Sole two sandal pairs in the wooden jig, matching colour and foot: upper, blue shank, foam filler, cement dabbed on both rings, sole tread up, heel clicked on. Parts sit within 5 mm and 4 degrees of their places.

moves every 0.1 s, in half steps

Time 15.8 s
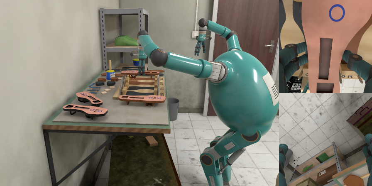C519 R623571702500600500439500421126t500425646i512574647m488574647e690541721 L502589610497600499508502600054t500536645i512465647m488465646e524553542

L504514587503492501500
L502520558
L501520531500498500500
L501514511
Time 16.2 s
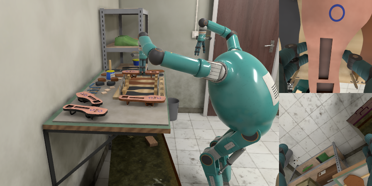C519 R623571702500600500439500421126t500425646i512574647m488574647e690541721 L503592624497600499504501600054t500536645i512465647m488465646e522554554

hold
L500500500501500502500
hold
hold
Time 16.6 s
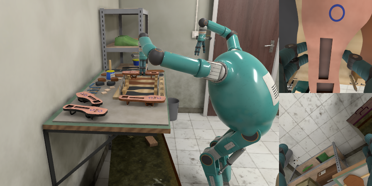C519 R623571702500600500439500421126t500425646i512574647m488574647e690541721 L503593624497600499504501600054t500536645i512465647m488465646e522554554

L503504501504502500500
L504510503506504499500
L503514501504506498500
L501518502504504498500
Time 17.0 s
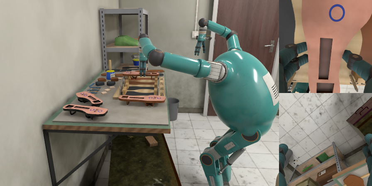C519 R623571702500600500439500421126t500425646i512574647m488574647e690541721 L503595624497600502507498600054t500536645i512465647m488465646e522555552

L501520502
L503520501
L500518500
L500518500
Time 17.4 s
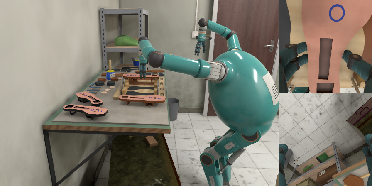C519 R623571702500600500439500421126t500425646i512574647m488574647e690541721 L504599625498600503507497600054t500536645i512465647m488465646e521557551

L500516500
L500512500
L500506500
hold
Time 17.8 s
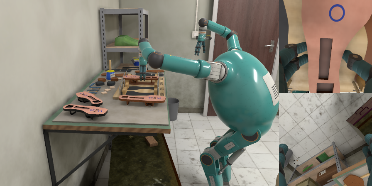C519 R623571702500600500439500421126t500425646i512574647m488574647e690541721 L504602625498600503507497600056t500537645i512464647m488465646e521558551

hold
Lt500482496i500514498m500513498
Lt500500501i500501500m500501500
L500500500t500501500i500499500m500499500
Lt500502500i500498500m500498500
L500492500t500503499i500497500m500496500
L500480500t500506500i500493500m500492500
L501462493500494500500t500506500
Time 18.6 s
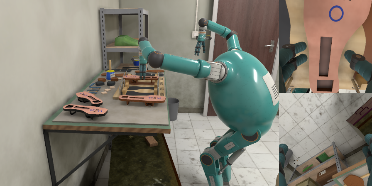C519 R623571702500600500439500421126t500425646i512574647m488574647e690541721 L504599624498600503507497600067t500543645i512459647m488459646e521558551

L500454484500484500500t500504500
L498466467500466500500
L496486450500450500500
L495498441501442497500
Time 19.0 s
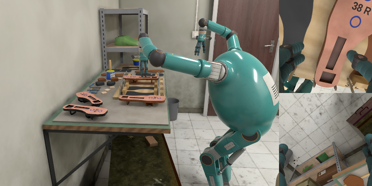C519 R623571702500600500439500421126t500425646i512574647m488574647e690541721 L503593616497600502478497597072t500545645i512456647m488456646e523555546

L497502440501440497500
L498502442499440498500
L498502442499442498500
L495504441501442497500e520492446
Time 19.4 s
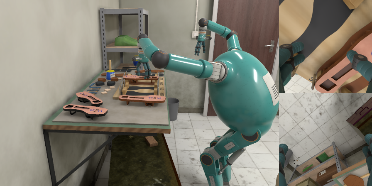C519 R623571702500600500439500421126t500425646i512574647m488574647e690541721 L502593603498600502438497578072t500546645i512456647m488456646e525554534

L495506441502440499500
L497504440500440500500
L497504440499440498500
L497504440499440498500
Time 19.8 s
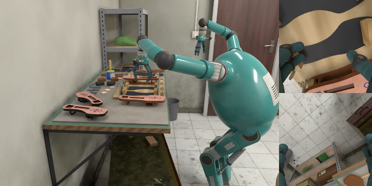C519 R623571702500600500439500421126t500425646i512574647m488574647e690541721 L501594590498600502409498542072t500546645i512456647m488456646e530554523

L496504443499440498500
L496504443499440498500
L497506440499442498500
L497504440499442498500
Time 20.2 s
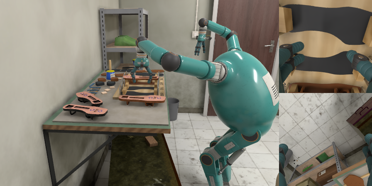C519 R623571702500600500439500421126t500425646i512574647m488574647e690541721 L501595577499600501400499499072t500546645i512456647m488456646e536553513

L498504442499440498500
L496504443500440500500
L495504441500440500500
L497504440499440498500
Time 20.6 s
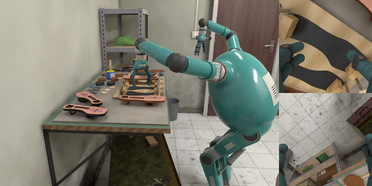C519 R623571702500600500439500421126t500425646i512574647m488574647e690541721 L500596564499600500411499455072t500546645i512456647m488456646e543553505

L497504440499442498500
L495504441500442500500
L496504443500440500500
L496504443499440498500
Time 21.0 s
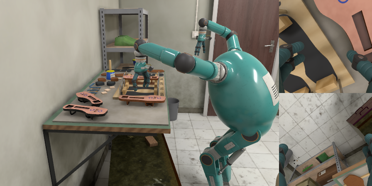C519 R623571702500600500439500421126t500425646i512574647m488574647e690541721 L499597551500600500440500420072t500546645i512456647m488456646e550552498

L497504440499442498500e528502476
L498504442500442500500e528506476
L497506445498444501500e526500481
L497510452497450499500
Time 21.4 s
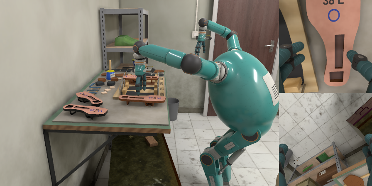C519 R623571702500600500439500421126t500425646i512574647m488574647e690541721 L498598538500600500478500402072t500546645i512456647m488456646e556552494

L497510461499460498500
L497510474500474500500
L499510485500484500500
hold
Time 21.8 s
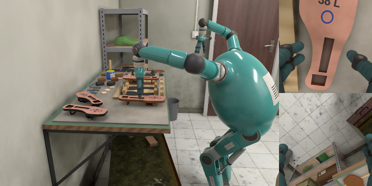C519 R623571702500600500439500421126t500425646i512574647m488574647e690541721 L498600533501600500497500400072t500546645i512456647m488456646e559552492

L499502498
hold
hold
L496512497499500503500
L494524497
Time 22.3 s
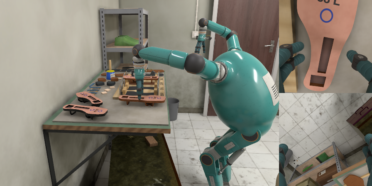C519 R623571702500600500439500421126t500425646i512574647m488574647e690541721 L497602533500600499497499400072t500546645i512456647m488456646e560551492

L496528497
L500526500501500502500
L502516499
hold
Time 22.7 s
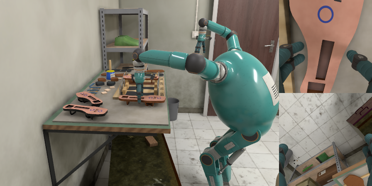C519 R623571702500600500439500421126t500425646i512574647m488574647e690541721 L497607533499600500497500400072t500546645i512456647m488456646e560551491

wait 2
L498500501t500495500i500505500m500505500
L498502501
Lt500495500i500505500m500505500
Lt500495500i500505500m500505500
